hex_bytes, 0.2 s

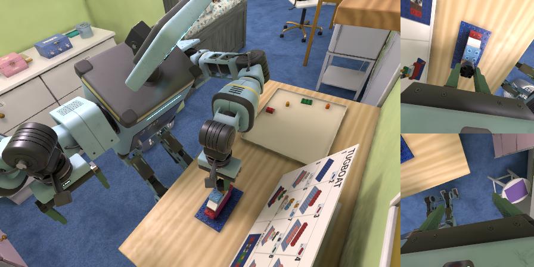R -346 494 277, 0 100 0, -66 0 -75, 110. L -3 606 373, -1 100 -1, -86 0 51, 30. Base. Camera 718, -8 71 70, 99 11 0

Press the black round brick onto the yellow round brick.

8008008008008008000007FF804848800800800FFF800800800
